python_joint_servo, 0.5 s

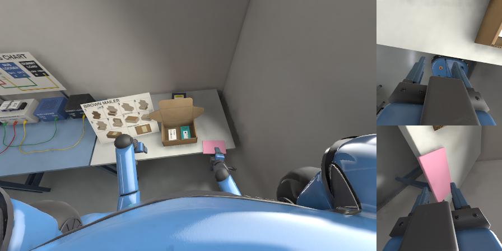R joints -8 -30 104 -31 -28 -47, 387 -226 51, 75 -14 -64, 62 -18 76, 55. L joints 6 -7 113 1 -96 -6, 427 249 122, 17 0 -99, 0 -100 0, 68. Torso joints 830. Base. Camera 98 -8 901, 52 -6 -85, -12 -99 0
right.servo_j([-0.141, -0.532, 1.807, -0.534, -0.491, -0.813])
right.gripper.move(0.055)
left.servo_j([0.109, -0.114, 1.967, 0.019, -1.682, -0.103])
left.gripper.move(0.068)
torso.move(0.830)
base.move(0.000, 0.000, 0.000)

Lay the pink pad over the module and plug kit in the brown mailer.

right.servo_j([-0.083, -0.500, 1.692, -0.526, -0.341, -0.937])
left.servo_j([0.109, -0.115, 1.968, 0.019, -1.682, -0.103])
